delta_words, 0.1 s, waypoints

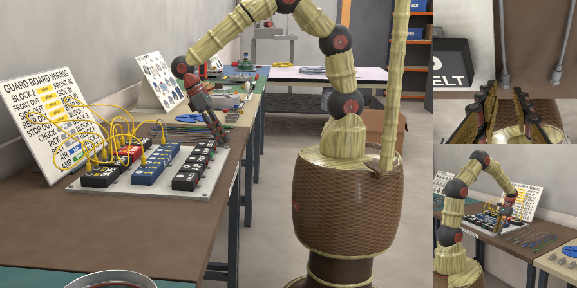R 24 417 1604, 50 87 -4, 8 0 100, 24. Base. Camera 1322, 0 27 96, 100 -1 0

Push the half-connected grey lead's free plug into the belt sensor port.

R down 9 away 1 tipaway 0 B500500500
